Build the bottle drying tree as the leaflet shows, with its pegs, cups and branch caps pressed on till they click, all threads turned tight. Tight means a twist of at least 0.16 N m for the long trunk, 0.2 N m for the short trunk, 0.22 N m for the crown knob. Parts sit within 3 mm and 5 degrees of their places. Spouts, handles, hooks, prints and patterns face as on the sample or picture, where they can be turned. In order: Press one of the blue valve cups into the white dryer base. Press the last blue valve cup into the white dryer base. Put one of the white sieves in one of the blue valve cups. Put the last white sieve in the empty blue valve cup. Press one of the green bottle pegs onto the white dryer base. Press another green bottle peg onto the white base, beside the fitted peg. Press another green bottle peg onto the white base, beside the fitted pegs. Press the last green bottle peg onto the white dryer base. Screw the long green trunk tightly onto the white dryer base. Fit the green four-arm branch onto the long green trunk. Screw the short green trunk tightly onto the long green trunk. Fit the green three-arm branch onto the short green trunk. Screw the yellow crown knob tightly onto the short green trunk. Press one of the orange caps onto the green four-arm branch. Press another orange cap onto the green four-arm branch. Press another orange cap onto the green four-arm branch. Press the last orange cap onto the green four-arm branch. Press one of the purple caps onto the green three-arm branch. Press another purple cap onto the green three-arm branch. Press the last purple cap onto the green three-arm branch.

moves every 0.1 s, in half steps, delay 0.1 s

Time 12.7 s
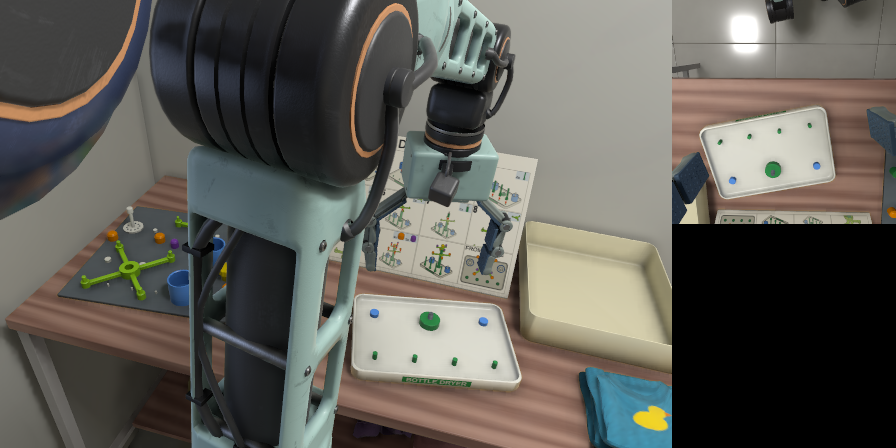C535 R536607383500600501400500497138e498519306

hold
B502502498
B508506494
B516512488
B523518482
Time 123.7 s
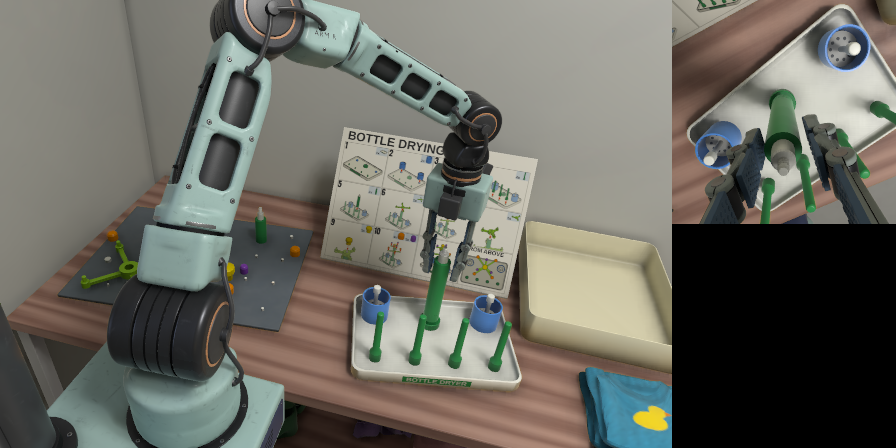C535 R556645432500600500593500463039e480539407

R501500502500408500500
R500500500500396500500
R499502498499394503500
R500500500499394503500
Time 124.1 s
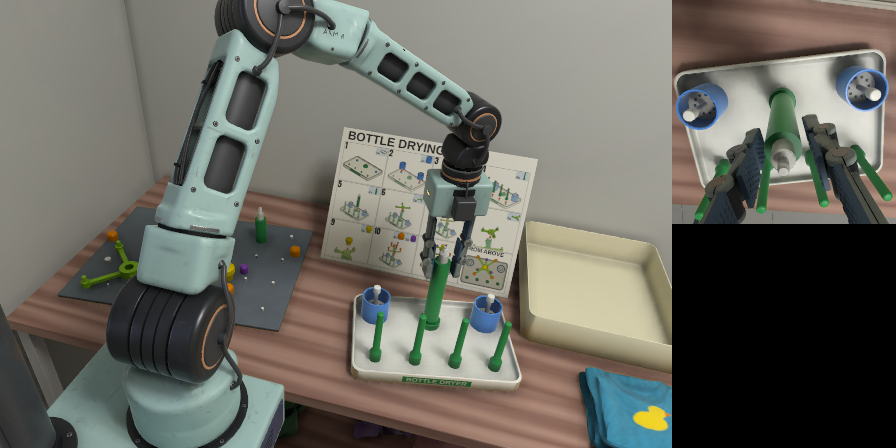C535 R556645433500600500595500530039e484536402

R500500500499394503500
R500500500500394500500
R500502500500394500500
R500500500499394503500
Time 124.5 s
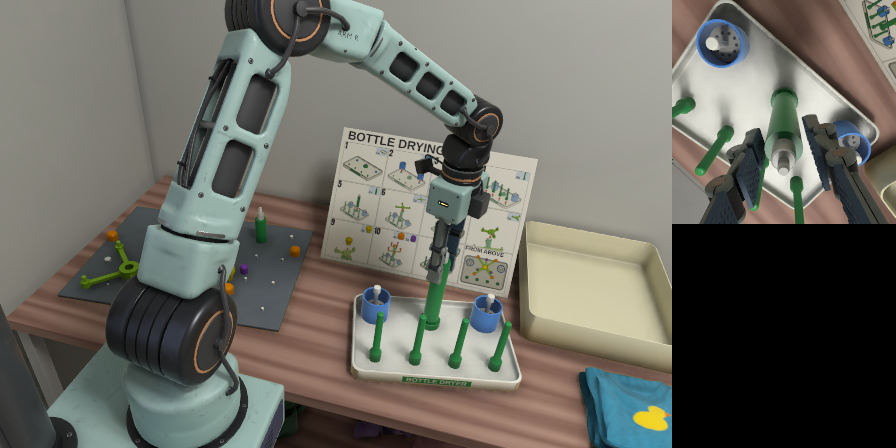C535 R556645433501600500543500590039e488534396

R500500500499396503500
R500500500501396502500
R497500499500394500500
R500500500500394500500
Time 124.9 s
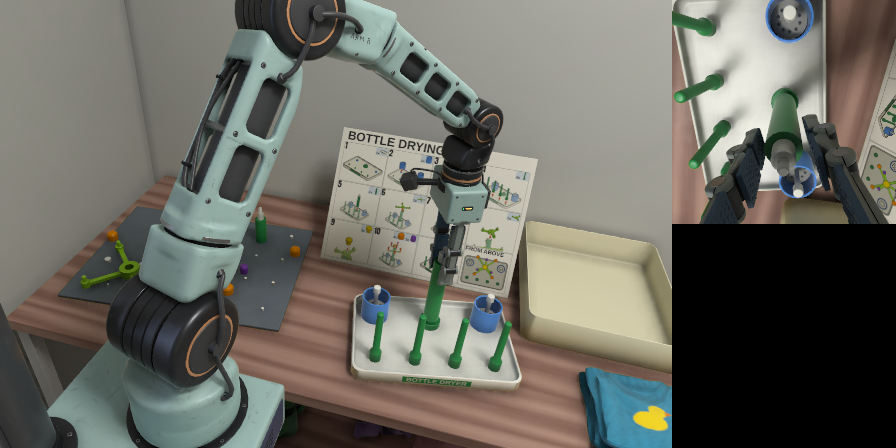C535 R556645432500600500465500594039e491532391

R500502500499394503500
R500500500499396503500
R500500500500396500500
R500500500500396500500
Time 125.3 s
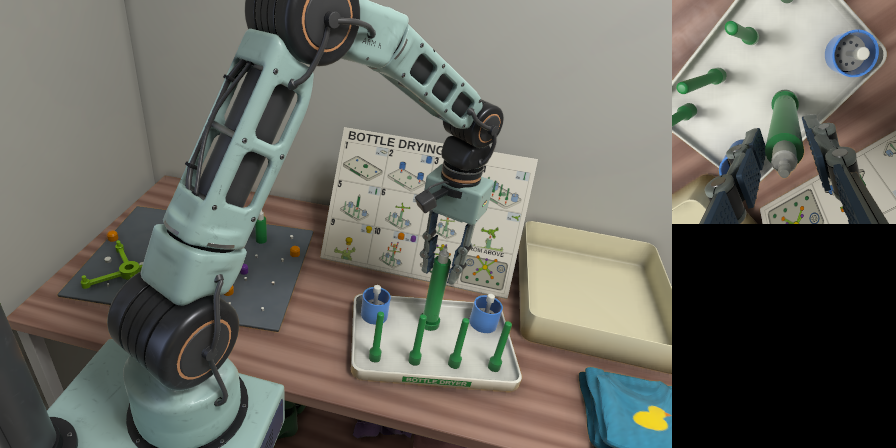C535 R556645432500600500408500539039e495532387

R500500500499394503500
R501500502499394503500
R500502500500394500500
R498500501500396500500
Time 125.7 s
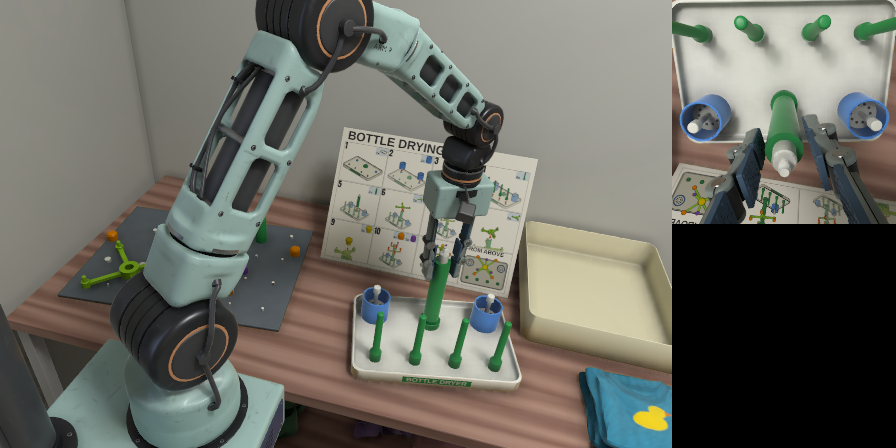C535 R556645433500600500408500461039e498532384

R498500501501400502500
R500500500501438502500
hold
R500500500500498500500
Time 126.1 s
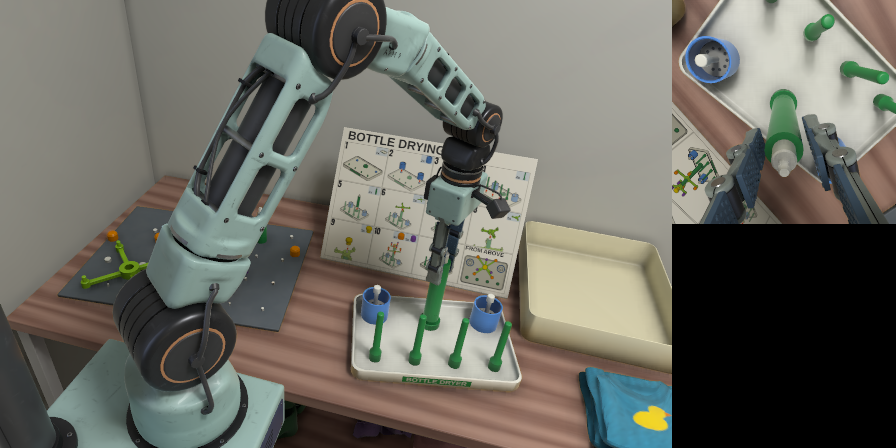C535 R556645433500600500445500417039e500532381

R500500500
R500500500500500500461
hold
hold
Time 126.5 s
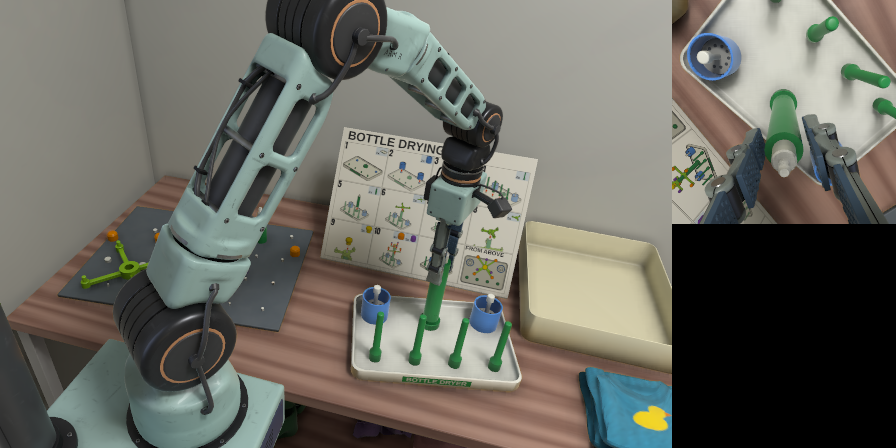C535 R556645433500600500445500416035e500532381

hold
hold
hold
R500500500500508500500
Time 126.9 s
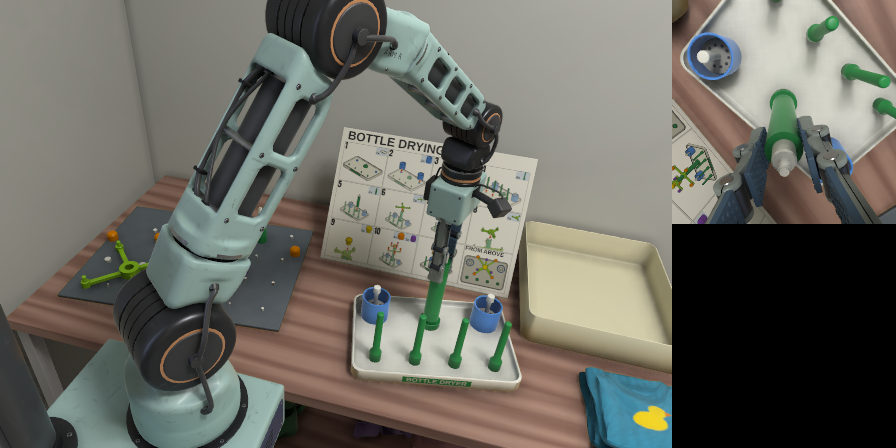C535 R556645433500600500445500416029e500532381

R500500500500548500500
R500500500500588500500
R500500500499606498500
R500500500499610498500
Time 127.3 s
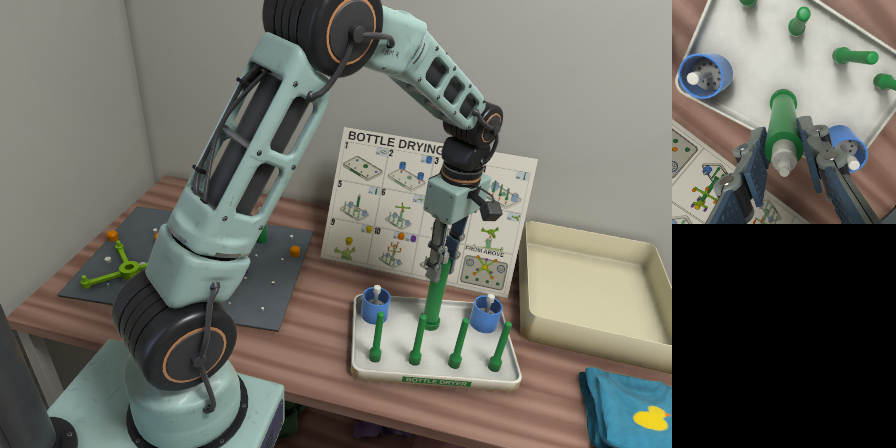C535 R556645433500600500414500449029e498532384

R499500498499610498500
R499500498499610498500
R499500498499610498500
R499500498498610497500
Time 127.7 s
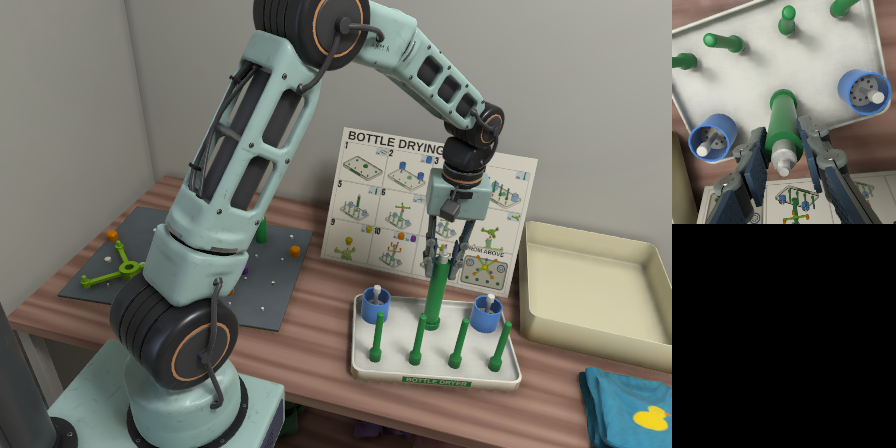C535 R556646433499600500404499530029e495532388

R499498498498610497500e476504526
R499498498498610497500
R499498498498608497500
R499498498498608497500
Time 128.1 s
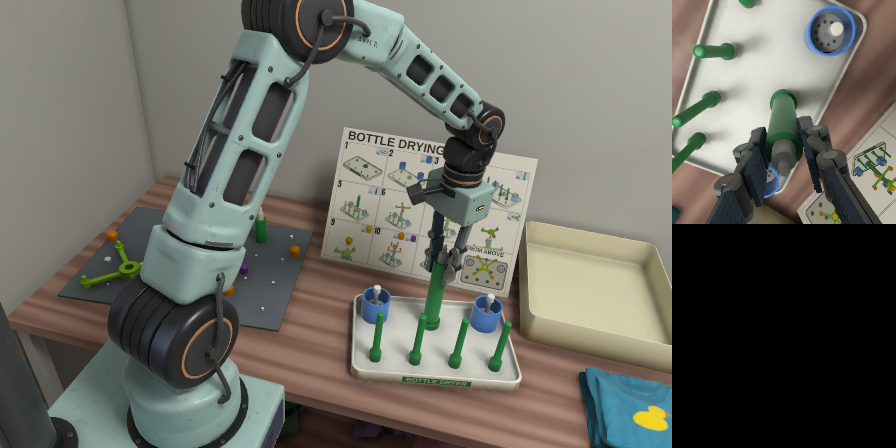C535 R556646433499600501458499591029e491533392

R499498498496610498500
R500498500497610499500
R500498500497610499500
R500496500497608499500
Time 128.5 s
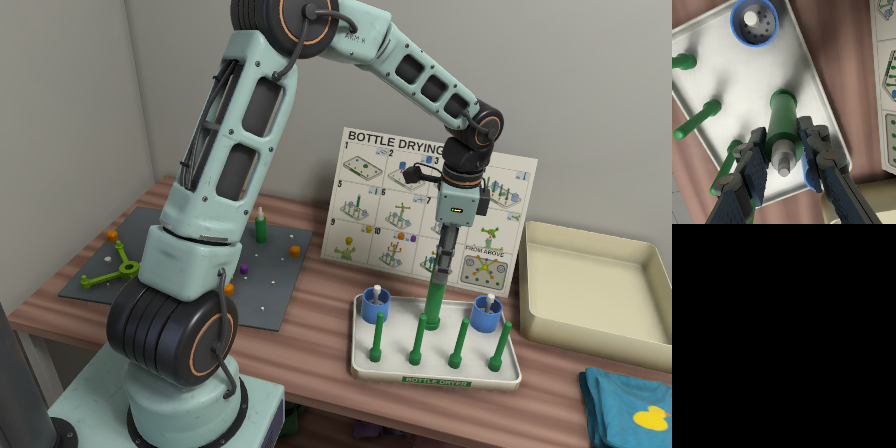C535 R556646433500600501539499592029e487534397

R500496500497610499500
R500496500499610498500
R500496500499608498500
R502496499499608498500
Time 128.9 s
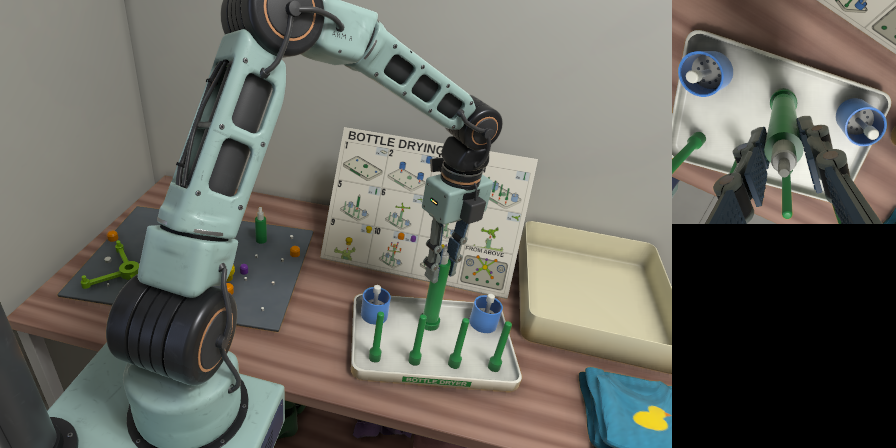C535 R556646433500600501594500533029e483537403

R502494499499612498500
R502494499499602498500
R502494499499564498500
hold
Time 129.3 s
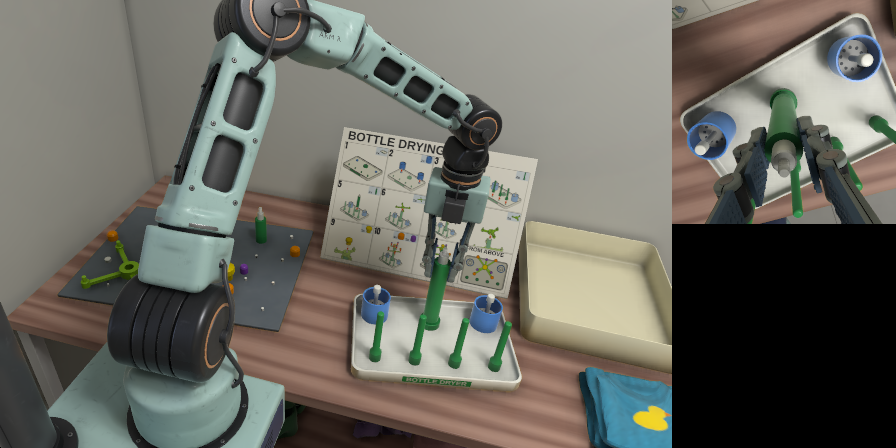C535 R556647433499600500591501458029e480540408

hold
R502494499499500498500
hold
R502494499499500498510
hold
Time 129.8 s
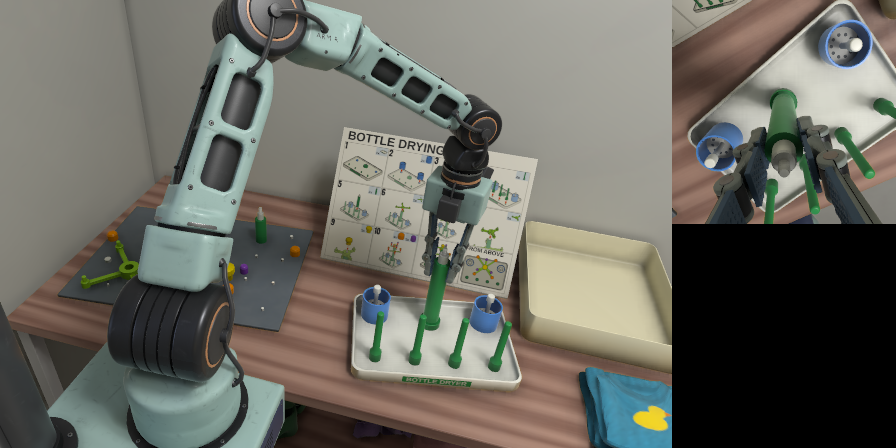C535 R556647433499600500589501454029e480540408

hold
hold
R498502501500496500500
R497502499500482500500
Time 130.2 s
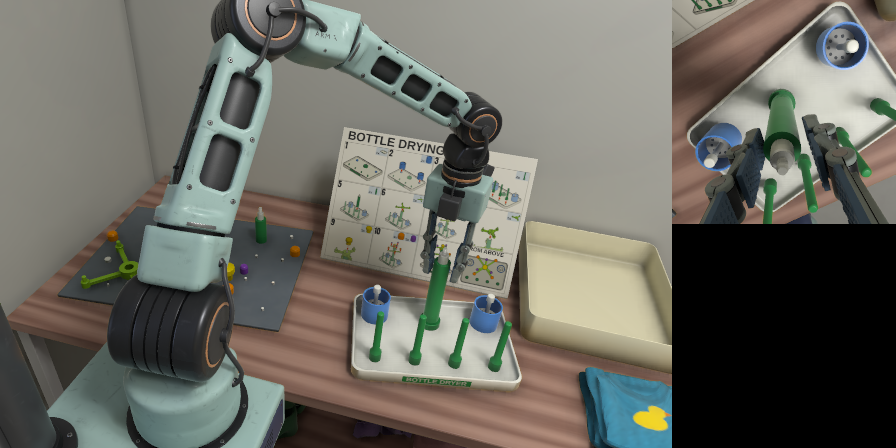C535 R556646433500600500589500455039e480540408

R499502498500464500500
R500500500498434501500
R500500500498408501500
R500500500498398501500
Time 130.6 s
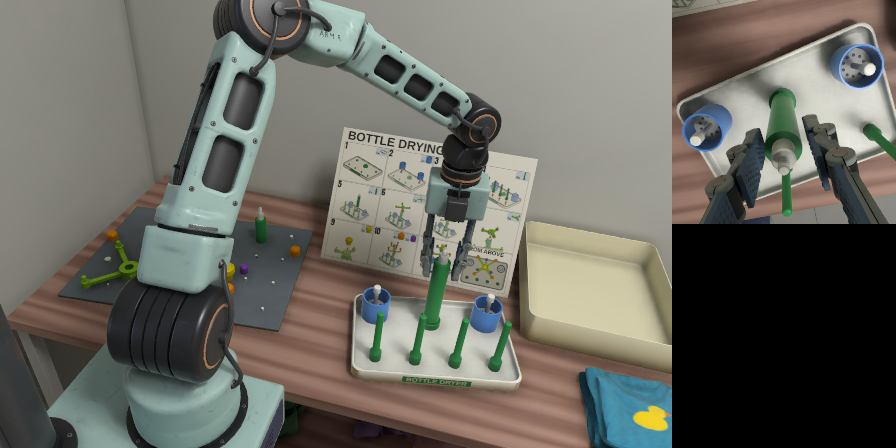C535 R556646433500600500600500501039e482537404

R499502498499396503500
R500500500501396502500
R500500500501394502500
R500500500498396501500
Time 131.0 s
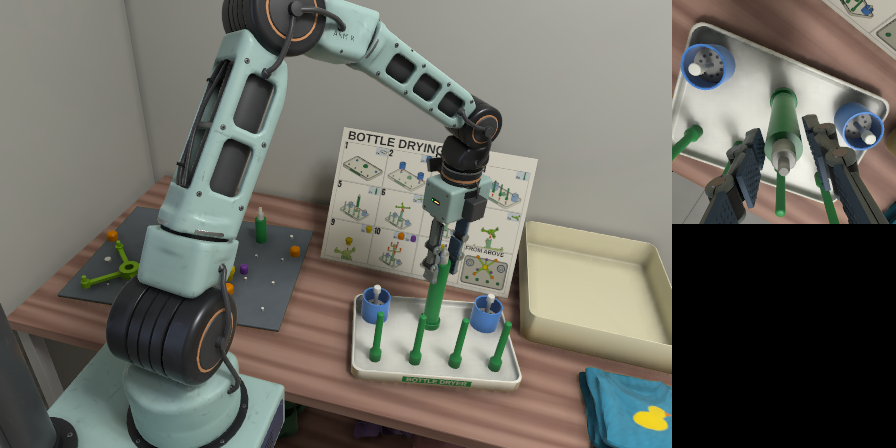C535 R556646432500600500569500572039e486535399

R500502500498394501500
R500500500501394502500
R500500500501396502500
R500500500498398501500
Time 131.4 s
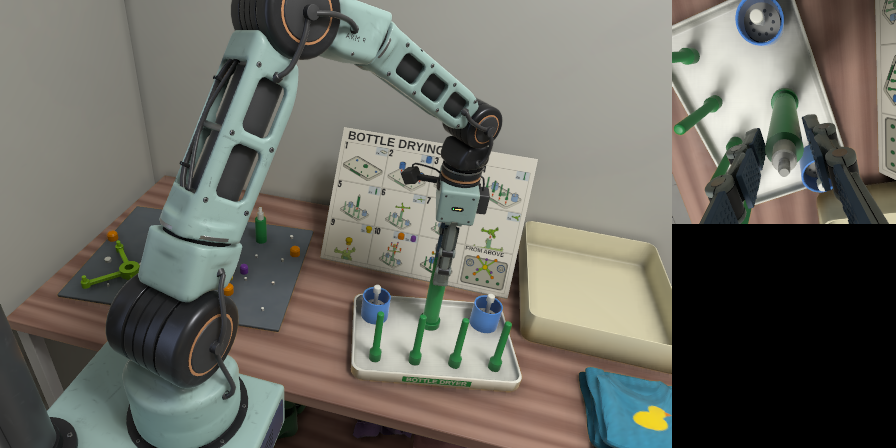C535 R556646432500600500496500600039e490533394

R498500501498396501500
R500500500501396502500
R500502500501396502500
R500502500498396501500
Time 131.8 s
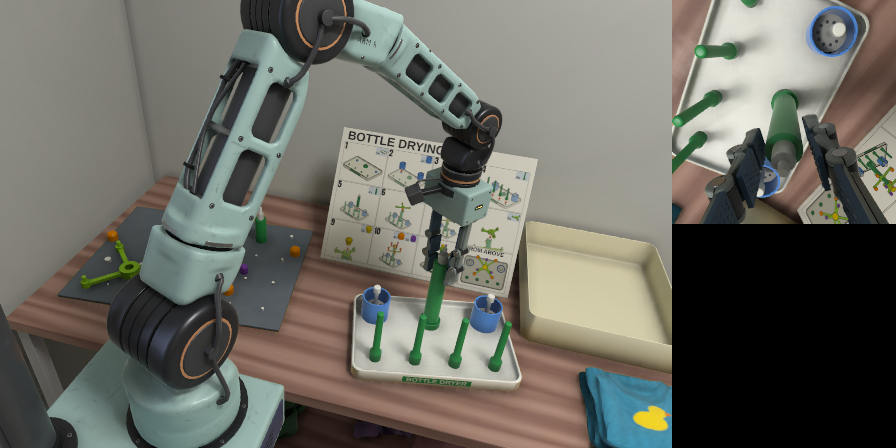C535 R556646432500600500426500567039e493532389

R500500500498394501500
R500500500499394503500
R500500500501396502500
R498500501501396502500
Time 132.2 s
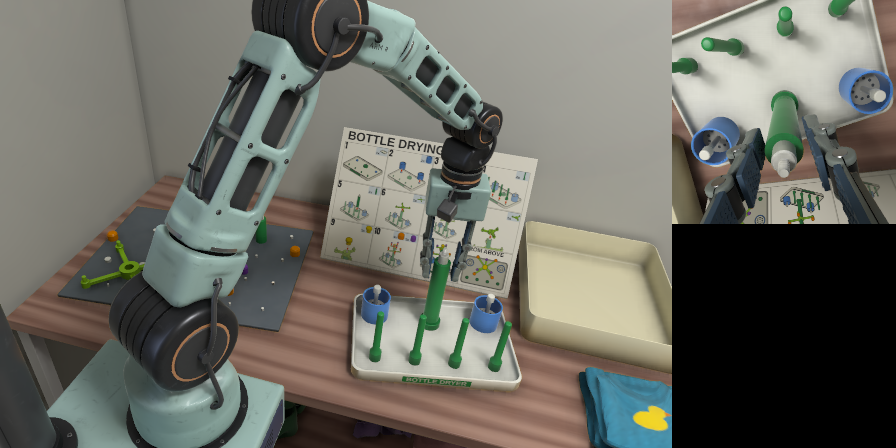C535 R556646433500600500400500492039e497532386

R499500498500396500500
R500500500500396500500e510500489
R500500500499402503500
R500500500500440500500
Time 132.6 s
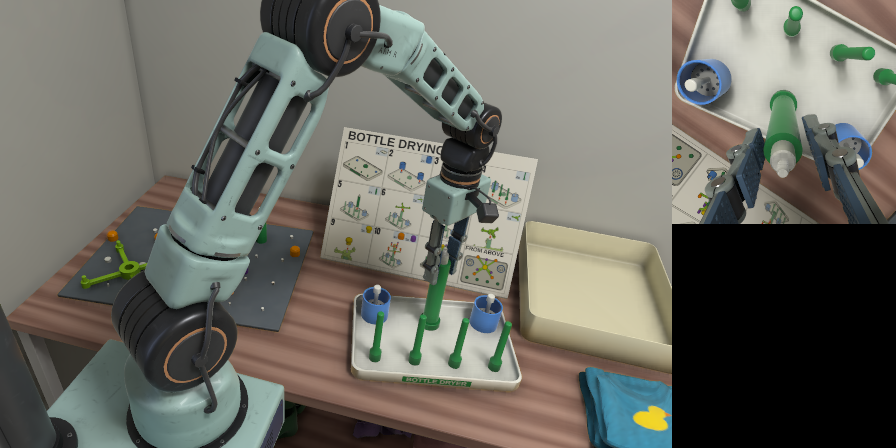C535 R556646432500600500434500425039e499532383

R500500500500480500500
hold
hold
R500502500500500500461
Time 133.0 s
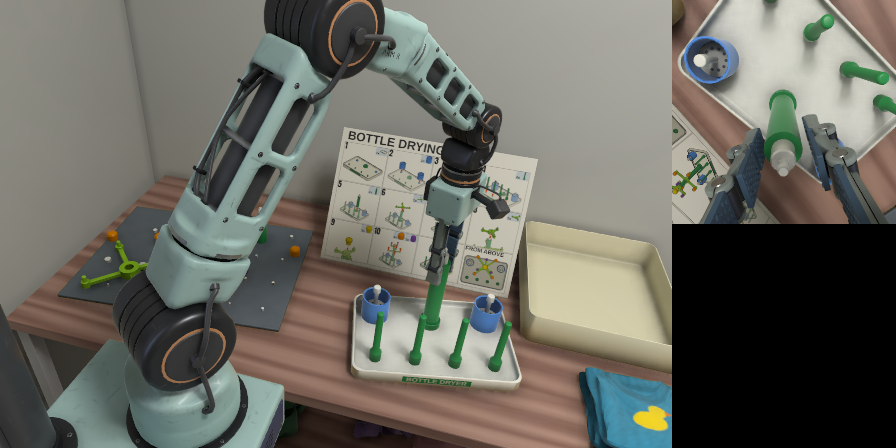C535 R556646433500600500441500419039e500532382

hold
R500500500
hold
hold
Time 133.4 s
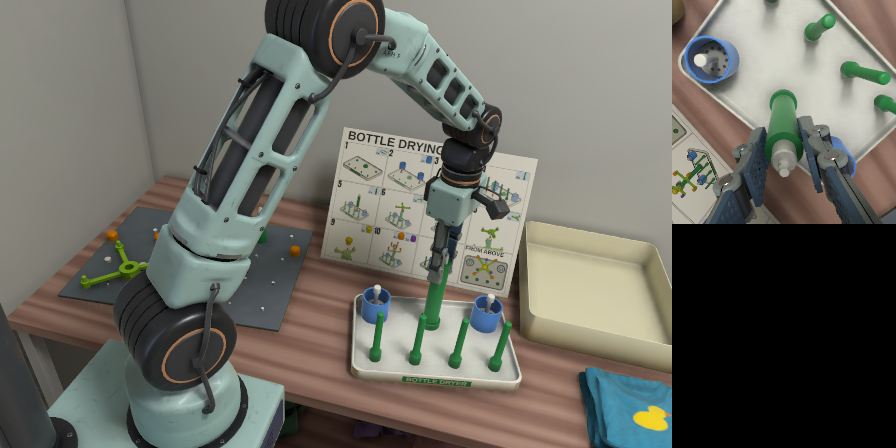C535 R556646433500600500442500419029e500532382

hold
R499498498500508500500
R499500498500544500500
R499500498500582500500
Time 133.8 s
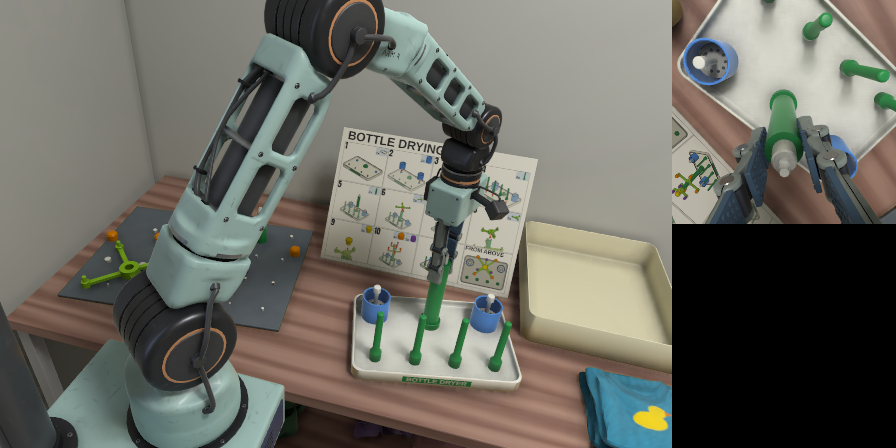C535 R556646433500600500431500428029e499532383

R499498498499600498500
R499498498499604498500
R499498498501604497500
R499498498501604497500
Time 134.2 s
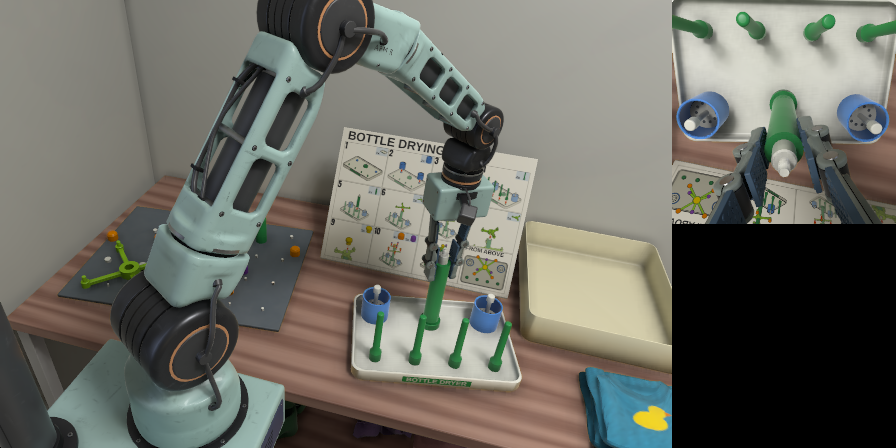C535 R556646433499600500400499495029e497532386

R499498498499606498500
R499498498498604497500
R499498498498602497500
R499498498498604497500
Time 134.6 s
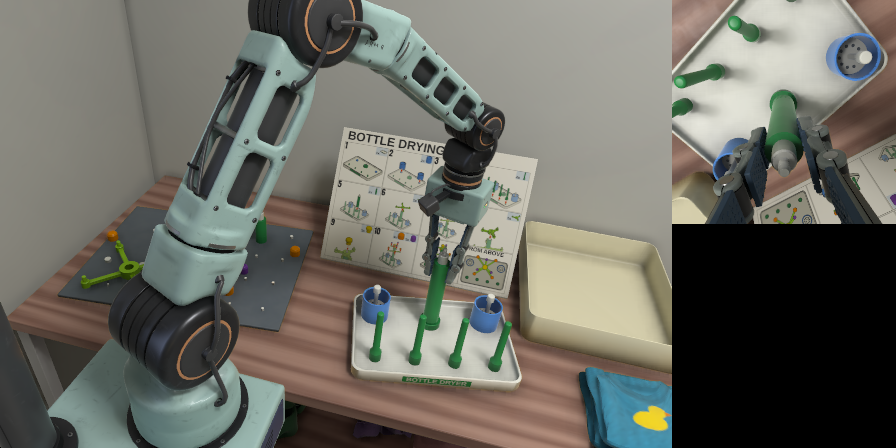C535 R556646433499600501426499568029e494533390

R499498498498604497500
R499498498496604498500
R499496498496604498500
R499496498496604498500
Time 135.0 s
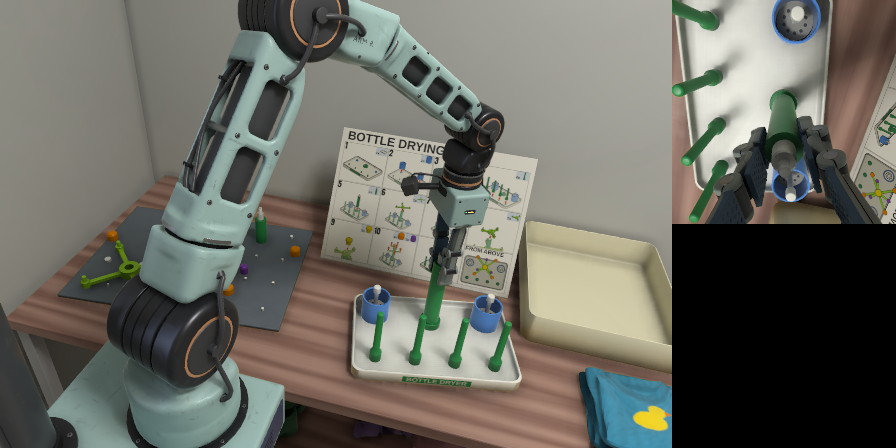C535 R556647433500600502496498600029e490533394

R499496498496602498500
R499496498497602499500
R500496500497602499500
R500496500497604499500
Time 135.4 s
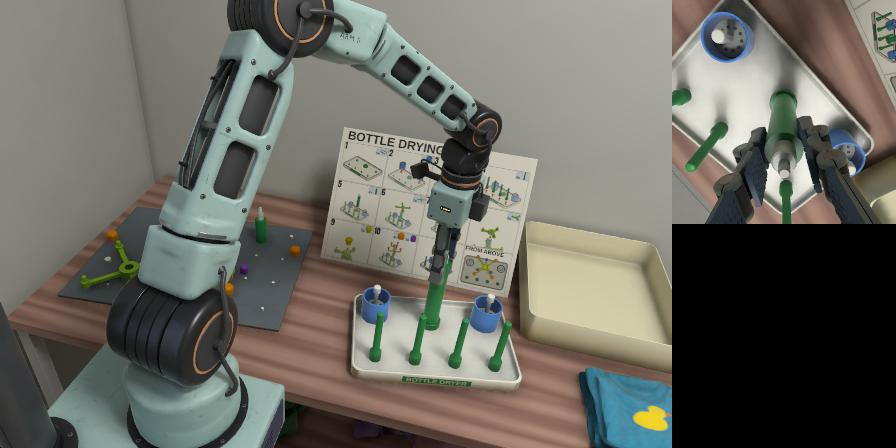C535 R556647433500600501568499574029e486535399

R500496500499602498500
R500494500500602500500
R500494500500606500500
R502496499501602497500
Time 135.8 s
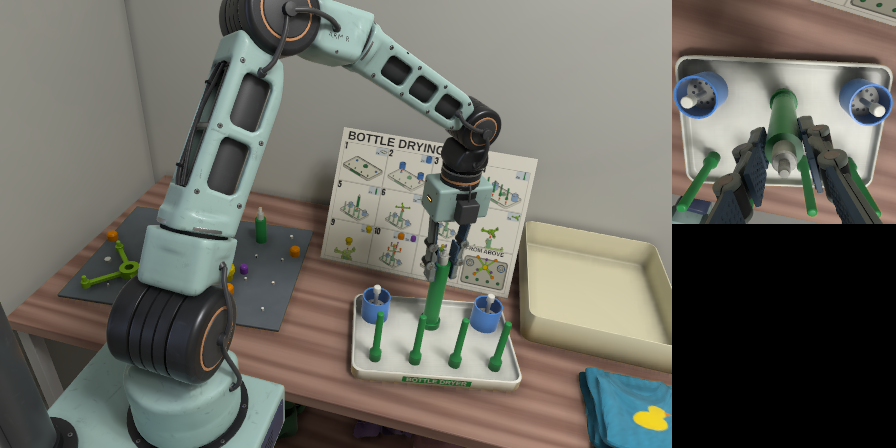C535 R556647432500600500600500507030e483537404

R500496500501564497500
hold
R502496499500508500500
hold
